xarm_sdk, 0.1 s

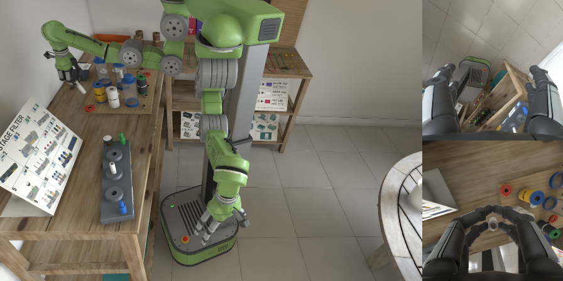R 523 -414 252, -3 -15 -99, -55 -83 14, 0, tips 19 -6 146, 18 7 146, -18 17 146, -18 -15 147. L 180 510 222, 0 0 -100, 98 20 0, 126, tips 18 74 147, 18 -74 147, -18 -74 147, -18 74 147. Base. Camera 431 861 965, -35 -65 -68, -91 41 8
right.set_servo_cartesian([523.3, -413.6, 251.5, 171.8, -3.2, -33.0])
right.set_gripper_position(0)
right.move_thumb(18.5, -6.3, 146.0)
right.move_index(18.4, 6.7, 146.1)
right.move_middle(-18.4, 16.7, 146.4)
right.move_ring(-18.4, -15.0, 146.5)
left.set_servo_cartesian([179.8, 510.3, 221.8, -179.9, 0.1, 101.3])
left.set_gripper_position(850)
left.move_thumb(18.4, 74.0, 146.6)
left.move_index(18.4, -74.1, 146.5)
left.move_middle(-18.4, -74.1, 146.5)
left.move_ring(-18.4, 74.1, 146.5)
base.move(0.0, 0.0, 0.0)

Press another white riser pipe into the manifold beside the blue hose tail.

right.set_servo_cartesian([538.1, -363.0, 246.0, 173.9, -4.8, -28.2])
right.move_thumb(18.5, -4.0, 144.3)
right.move_index(18.4, 3.1, 144.6)
right.move_middle(-18.4, 12.4, 145.2)
right.move_ring(-18.4, -10.5, 144.9)
base.move(0.0, 0.2, 0.0)
